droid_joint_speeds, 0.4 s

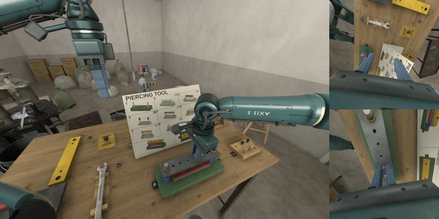R joints 104 21 -102 104 -79 80 -43, 404 -32 111, 0 0 -100, 82 57 0, 12. L joints 146 52 -111 102 -53 107 -6, 368 258 358, 1 0 -100, 82 57 0, 58. Torso joints 374. Base. Camera 116 21 474, 83 20 -53, 23 -97 0

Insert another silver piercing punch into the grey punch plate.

[-0.04, -0.01, -0.03, 0.00, -0.05, -0.04, 0.00, 1.00, 0.00, 0.00, 0.00, 0.00, 0.00, 0.00, 0.00, 0.47, 0.000, 0.000, 0.000, 0.000]
